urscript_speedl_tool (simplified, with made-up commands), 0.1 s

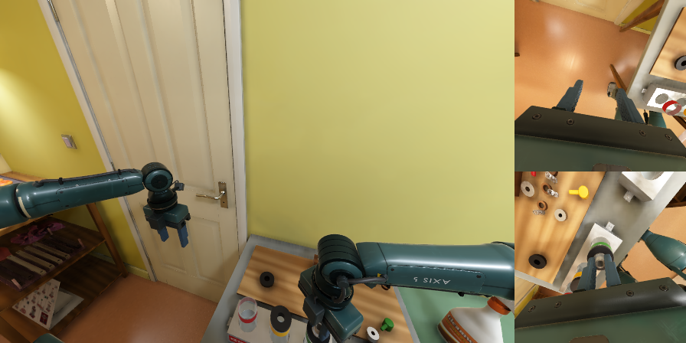R 134 457 195, 0 100 0, 45 0 -89, 16. L -247 397 379, 0 100 1, 95 0 -31, 61. Base. Camera 588, 0 42 91, 100 0 0

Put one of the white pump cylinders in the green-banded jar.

right: speedl(in_tool([0.000, 0.000, 0.000, 0.00, 0.00, 0.00]), a=5)
right: rq_move(231)
left: speedl(in_tool([0.018, 0.057, -0.001, 0.00, 0.00, 0.00]), a=5)
left: rq_move(113)
set_base([0.000, 0.000, 0.00])
